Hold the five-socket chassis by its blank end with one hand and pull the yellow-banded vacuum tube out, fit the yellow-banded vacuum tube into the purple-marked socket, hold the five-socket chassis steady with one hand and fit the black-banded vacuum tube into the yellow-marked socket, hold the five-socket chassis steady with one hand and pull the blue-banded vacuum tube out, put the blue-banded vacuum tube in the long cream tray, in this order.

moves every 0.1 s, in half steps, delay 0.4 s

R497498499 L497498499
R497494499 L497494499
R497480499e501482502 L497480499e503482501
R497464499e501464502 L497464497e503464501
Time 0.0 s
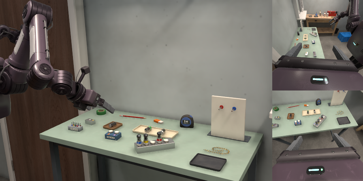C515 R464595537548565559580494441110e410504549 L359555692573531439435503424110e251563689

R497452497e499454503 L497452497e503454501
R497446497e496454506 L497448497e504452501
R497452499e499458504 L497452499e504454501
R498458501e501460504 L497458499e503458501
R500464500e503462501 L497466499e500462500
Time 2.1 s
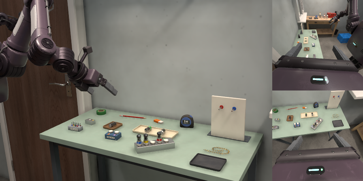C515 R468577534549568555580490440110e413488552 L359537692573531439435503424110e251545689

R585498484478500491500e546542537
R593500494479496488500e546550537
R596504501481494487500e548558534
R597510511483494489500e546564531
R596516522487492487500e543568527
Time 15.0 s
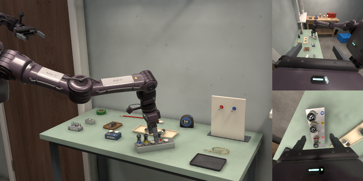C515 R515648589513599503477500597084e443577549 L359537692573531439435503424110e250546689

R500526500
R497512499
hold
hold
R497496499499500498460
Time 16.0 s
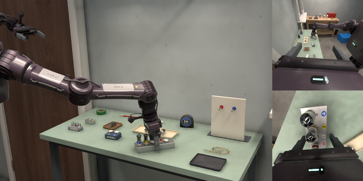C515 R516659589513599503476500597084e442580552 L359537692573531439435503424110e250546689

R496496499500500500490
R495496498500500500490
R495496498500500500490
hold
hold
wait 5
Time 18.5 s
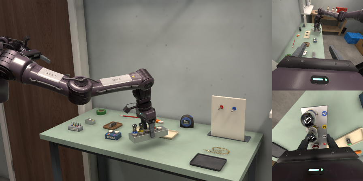C515 R509648597512599507451500587059e442577548 L372573673579536451448501415084e244564685

R463492523500468500500e502496499 L528588452503488503500
R463492523500470500500e503494503 L528588452503488501500
R462492524500470500500e501496504 L530588452501488502500
R461492522500468500500e501498504 L529588454501488504500
R461494522500468500500e503494503 L528590452501488504500
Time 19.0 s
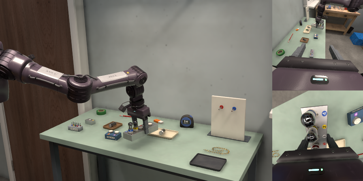C515 R500646604509599510427500569059e442575545 L381599660583539460457500410084e247575684

R463494521500470500500e503490503 L529590454501488502500
R461492522500470500500e504488505 L527586455501490502500
R460494520500468500500e504488505 L524578458501490502500
R460494518500468500500e504490505 L517558469501492502500
R460494518500470500500e504490505 L511534482500494500500
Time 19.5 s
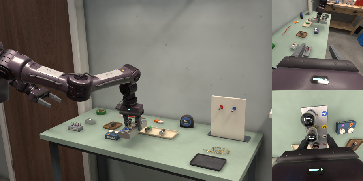C515 R492646610506599512412500547059e443573544 L389621648585542469466500406084e256589680

R460494518500470500500e505490509 L503516490
R459494516500468500500e505490509
R459496516500468500500e503492508
R460498514501472502500e503494508
R473496507501484502500
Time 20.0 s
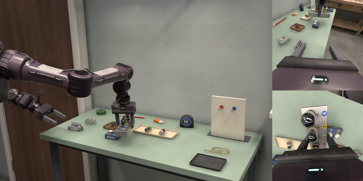C515 R481645617502599513401500516059e444569544 L397642637587544477475500403084e263601674

R490496501500494500500
R497496499
hold
hold
hold
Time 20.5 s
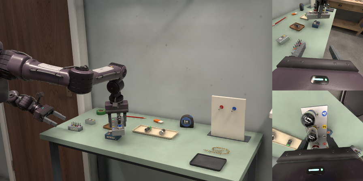C515 R471645621498599514401499490059e445567544 L397643637587544477475500403084e263601673

L498498501
hold
L498498501
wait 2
R479496505500486500500
R462496511500474500500
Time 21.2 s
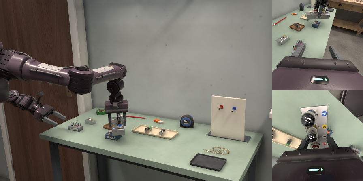C515 R472645621498599513401499489059e445567544 L397642637587544477475500403084e263601673

R458498512499470498500
R458498512499468498500e503492508
R458498512500468500500
R460496512500470500500
R457498510500470500500e503498514
R456498509500468500500e503498514
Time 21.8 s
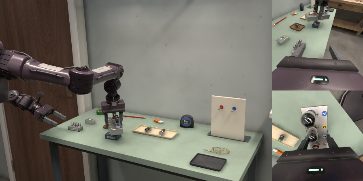C515 R467645622496599513403499477059e445567545 L397642637587544477475500403084e263601673

R456498509500468500500e502500512
R455500509500468500500e503498514
R456500507500470500500e503496514
R456500507500470500500e503498514
R458500506500468500500e503496514
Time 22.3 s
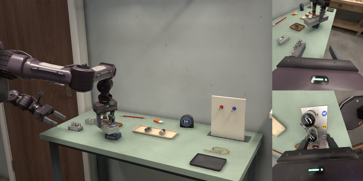C515 R455646626492599511416500446059e445566548 L397642637587544477475500403084e264601673

R457500504500468500500e503498520
R455500505500470500500e502498518
R455500505500470500500e502498518
R457500504500468500500e503494520
R458502502500468500500e503492522
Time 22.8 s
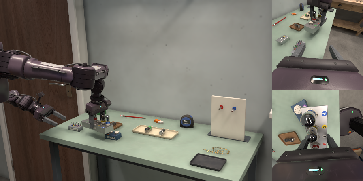C515 R443647628489599508436499423059e446565551 L397643637587544477475500403084e264601673

R460506501500472500500e503494520
R465514502500476500500e501502521
R473528501500482500500e500508517
R485542499500490500500
R493540498
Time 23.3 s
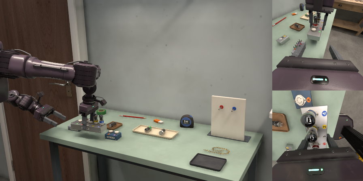C515 R432648630487599505462499408059e447563555 L397643637587544477475500403084e264601673

R497530499
R497514499
R497504499
hold
hold
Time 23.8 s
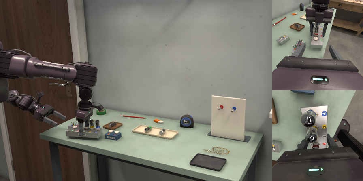C515 R426657630486599503475499403059e447566559 L397643637587544477475500403084e264601673

hold
R497500499500500500521
hold
hold
hold
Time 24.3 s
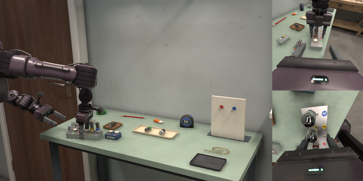C515 R426659630486599503475500403059e446566559 L397642637587544477475500403084e264601673

hold
hold
R497492499 L503500497
R499480498 L515504495
R506460498499496498500 L535512490
R516442499500492494500 L554520486
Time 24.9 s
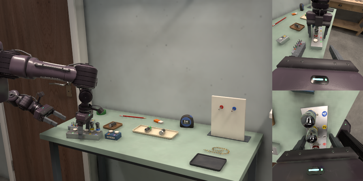C515 R426660630486599503475500403080e446566559 L397642637587544477475500403084e264601673

R529436499498486488500e506464504 L556520485
R541438497497478484500e506450513 L543514490
R539446497497478484460e505456513 L521508495
R527464497498484488460e502474506 L506502498
R514480497497490492460e501486508 L497498499
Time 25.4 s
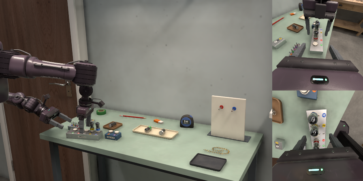C515 R429650630489599503479500402080e447564558 L407646635587544477475500403084e272604672

hold
hold
R498498501500500500472
hold
hold
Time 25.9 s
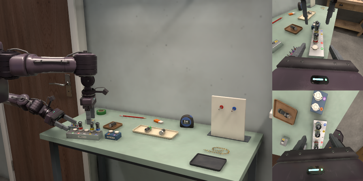C515 R437640629500600500494500400080e448554559 L411648634587544477475500403084e278606670

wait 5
R497500499
hold
hold
hold
R497506499502500499500 L504506499
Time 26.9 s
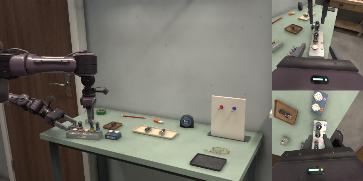C515 R438640629500600499494499400038e448554560 L411648634587544477475500403084e278606670

R497516499 L509518497
R499528498e500500513 L517530494
R499536498e500498513 L521536495
R498530501 L518534496
R496520499 L511524494
R496508499 L505510496502500499500
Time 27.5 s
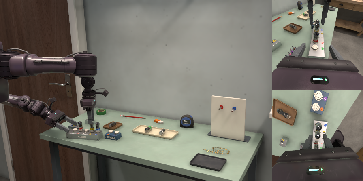C515 R438643629500600500494500400038e448555559 L413651633587544477475500403084e280607669

L499502498
R497498499
R497498499500500500462 L496498499500500500460
L497498499500500500460
L498498501500500500460
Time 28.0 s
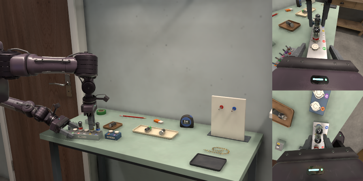C515 R438649629500600500494500400038e448555561 L417657632587544477475501403084e285609666

hold
L497498499500500500460
L497498499500500500460
L497498499500500500490
L497498499500500500490
L497498499500500500490
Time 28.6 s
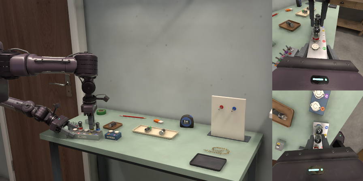C515 R438649629500600500494500400025e448555561 L417657632587544477475501403063e285609666

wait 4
L497508499
L497518499501500502500
L497524499
R496494501 L497530499
R496492501494500502500 L496532499
R496490501492500503500e500492530
R498492501503500501500e501482497
R497492499515500501500
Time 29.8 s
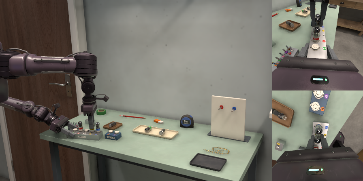C515 R438649629501600500494500400020e448555561 L417657632587544478475501403060e285609666

R497490499504500501500
R497490503488500502500
R497492503496498501500
R496492501513498500500
R496490499504500501500 L496532499
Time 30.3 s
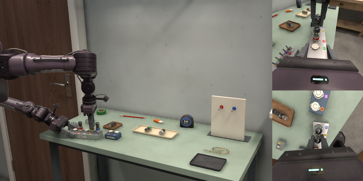C515 R438649629501600502494502400020e448553560 L417657632588542477474501403060e285609666

R496490501488500502500
R497492503496500501500
R496492501513500500500
R496490499505500502500
R495490504489500504500
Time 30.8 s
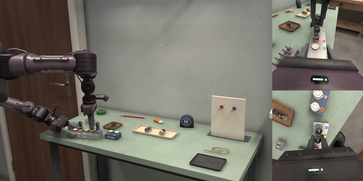C515 R438649629501600500494500400020e448553560 L418657632588542477474501403060e285609666

R495492504496498501500
R494490502513498500500
R494490500505500502500
R495490504488500502500
R495492504490500501500
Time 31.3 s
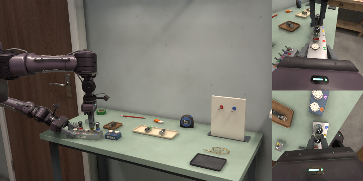C515 R438648629501600497494497400020e448553563 L418657632588542477475500403060e285609666

R494490502503500501500
R496490499510500503500 L494532500
hold
hold
hold
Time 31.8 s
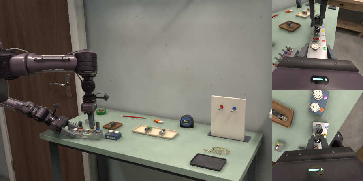C515 R438648629501600496494496400020e448553564 L418657632588542477475500403060e285609666

hold
hold
hold
R502500499
hold
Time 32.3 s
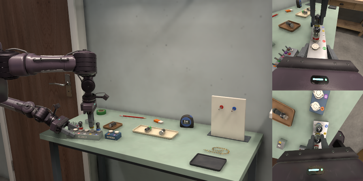C515 R438647629500600500494500400020e448553561 L418658632588542477475500403060e286609666

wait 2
R498484501 L494522500
R496468501 L494514500
R491466505 L494508500501500504500
R486472507e501482515 L494502500e502498499
R487482505e499482515 Le503494503
hold
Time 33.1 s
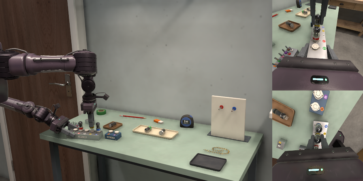C515 R438646629500600500494500400020e448553560 L418658632588542477475500403060e286609666

hold
L496500499
hold
hold
hold
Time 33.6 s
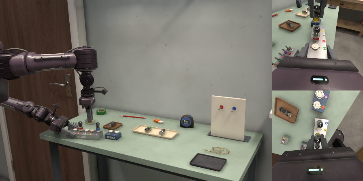C515 R436640631500600500494500400020e448550561 L418658632588543477475500403060e285609666

hold
R496498499
hold
R496498499
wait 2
L496500499501500502520
hold
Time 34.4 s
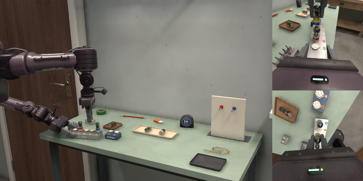C515 R436640631500600500494500400020e448550561 L417658632587543477475500403060e285609666

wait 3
L500498500
L497496499
R497490499499498498500 L492488501
R499480498499494498500e498488507 L486478503
R502474499500486500500e499478503 L477462508498500501500
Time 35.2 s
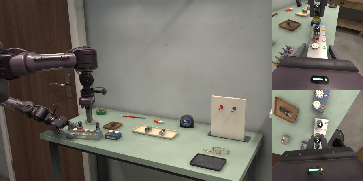C515 R436640631500600500494500400020e448550561 L417658632587544477475500403080e285609666

R506474498500476500500e498470501 L472448512495498504500
R511476496500468500500e497474499 L479448518486494509500
R514480497500464500500e498480501 L491454524479492513460
R515486495497464499500e499484503 L499460528474490515460
R515488495499464498500e498486501 L503462528472488518460
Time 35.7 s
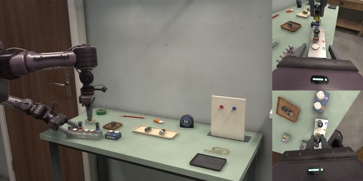C515 R436637630500600500500500400020e448547561 L415653633587544477475500403080e282607668

R516488497500462500500e499494498 L503466528471488520500
R516486497500462500500 L503464528473488520500
R513488495499464498500 L501468529473486520460
R513490495499464498500 L501466529473484520500
R514492497500462500500 L501468529473484520500
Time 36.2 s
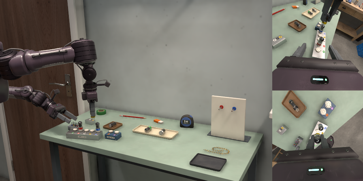C515 R440633630500600500529499404020e447541560 L413642639583549475483480403080e281603673

R514492497500462500500 L503470528475484519500
R513494495500464500500 L503470528475484521500
R513494495499464498500 L501470529475484521500
R515496495499462498500 L503470528475484521500
R515496495500462500500 L501472529475482521500
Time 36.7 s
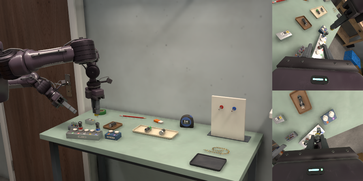C515 R446630629501600500564499423020e447541558 L414632648576559472505452412036e287598676

R513498495498464501500e499492509 L501472529477480520500
R513498495497464499500e499490509 L501474529478482522500
R514498497499462498500e499494504 L501474529478482522500
R514500497500462500500 L501476529480480522500
R513502495500464500500 L501478529480480522500
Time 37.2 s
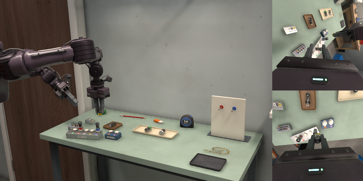C515 R450629628501600500587499451020e447541557 L416625657568566469529436429030e295592679

R513504495500464500500 L503476527480480522500
R513504495500462500500 L501478527481478524500e538448506
R513506495500462500500 L501478529482478523500e533436510
R516506497499464498500 L501478529482478523500e532430508
R513508495499464498500 L500480530482478523500e535430503
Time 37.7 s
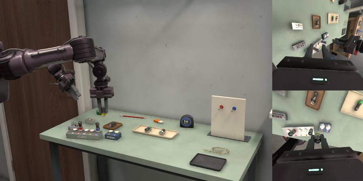C515 R455629627501600499599499484020e447539557 L417618665560573466555432450030e304584680

R513508495500462500500 L500482530484478522500e537432496
R515508495498462501500 L500482530484476522500e543434490
R513510495497462499500 L501482527484476522500e546434480
R514512497499464498500 L501484527485476524500e560432465
R513514495500464500500 L500488525487478524500e569434449
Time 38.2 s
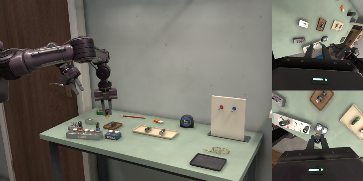C515 R460632626502600499598498520020e447539557 L418613673550579464577441476030e313568682

R513514495500464500500 L500488523490480520500e580444426
R513514495500464500500 L498488518493484515500e572462427
R513514495498464501500 L495488510496488508500e548484448
R513514495498464501500e502512512 L491492505
R510514499499466498500
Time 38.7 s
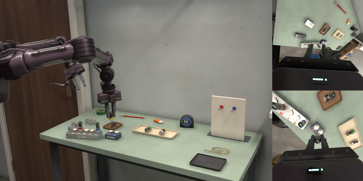C515 R464635626502600499587499550020e447539559 L420609681541583462590456500030e325551676

R508514497499474498500
R504508499500484500500
R501502497500492500500
hold
hold
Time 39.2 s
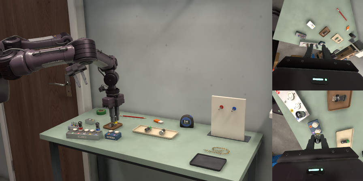C515 R469640625502600498562500579020e447541560 L421607685537585462593465512030e335545665

hold
hold
hold
hold
hold
hold
